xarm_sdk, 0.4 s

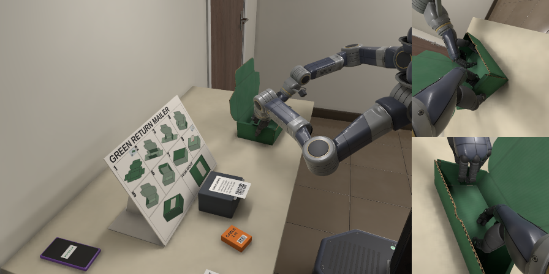R 559 -75 17, 1 1 -100, 81 59 1, 36, tips 14 22 123, 23 72 125, 6 73 125, -10 41 64, -21 39 58. L 569 88 42, 34 2 -94, 0 100 3, 3, tips 16 -39 122, 24 -58 124, 6 -57 123, -10 -43 56, -22 -42 51. Base. Camera 202 1237 742, 40 -76 -51, -89 -46 -2
right.set_servo_cartesian([558.9, -75.3, 16.9, 179.5, -0.1, 126.3])
right.set_gripper_position(315)
right.move_thumb(14.4, 22.0, 123.4)
right.move_index(22.9, 71.8, 125.0)
right.move_middle(6.1, 73.4, 124.6)
right.move_ring(-9.8, 40.8, 64.3)
right.move_little(-21.3, 39.4, 58.2)
left.set_servo_cartesian([569.3, 88.5, 42.3, 178.4, 19.9, 179.4])
left.set_gripper_position(30)
left.move_thumb(15.5, -39.1, 122.4)
left.move_index(24.2, -57.5, 124.4)
left.move_middle(5.7, -57.4, 122.9)
left.move_ring(-10.1, -43.2, 56.4)
left.move_little(-21.7, -42.0, 51.2)
base.move(0.0, 0.0, 0.0)

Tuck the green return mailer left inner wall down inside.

right.set_servo_cartesian([555.8, -77.7, 1.5, 180.1, 0.1, 126.3])
right.set_gripper_position(336)
right.move_thumb(15.3, 20.9, 124.3)
right.move_index(23.3, 73.4, 125.3)
right.move_middle(6.1, 73.0, 125.2)
right.move_ring(-9.8, 40.8, 64.4)
right.move_little(-21.0, 39.5, 58.3)
left.set_servo_cartesian([570.6, 86.0, 32.6, 177.2, 20.0, 179.3])
left.set_gripper_position(5)
left.move_thumb(16.9, -66.0, 109.4)
left.move_index(21.2, -46.3, 119.8)
left.move_middle(5.8, -46.8, 117.2)
left.move_ring(-10.2, -43.3, 56.2)
left.move_little(-21.3, -42.1, 51.1)
base.move(-0.1, 0.1, 0.0)
